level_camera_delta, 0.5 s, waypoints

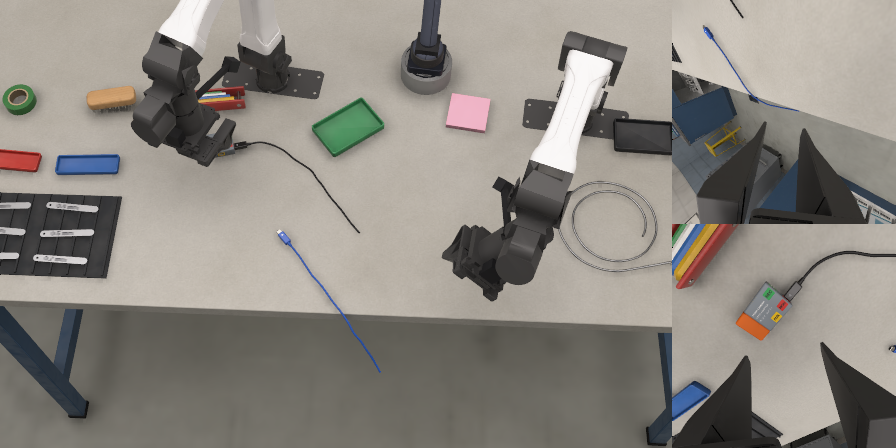R -283 1424 965, 4 100 -5, 90 -6 -44, 75. L 147 1398 691, -63 77 -8, 75 57 -34, 37. Camera 1513, -3 88 48, 100 4 0

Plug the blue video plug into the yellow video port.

R486511516516536482500 L400522515470560504500
